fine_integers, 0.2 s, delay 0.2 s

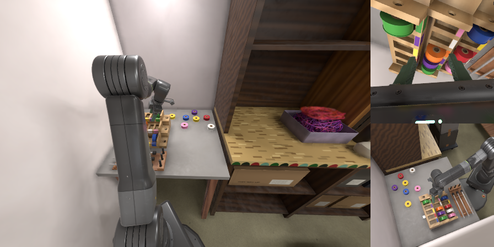R 589 -253 169, 38 26 -89, -91 27 -31, 59. Base. Camera -96 -50 619, 66 -45 -60, -56 -83 0
58879,-25297,16874,-16566,20830,-413,5882,0,0,0

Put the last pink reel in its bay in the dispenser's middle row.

57236,-29885,17256,-19632,19068,-2630,7282,-7,-5,0
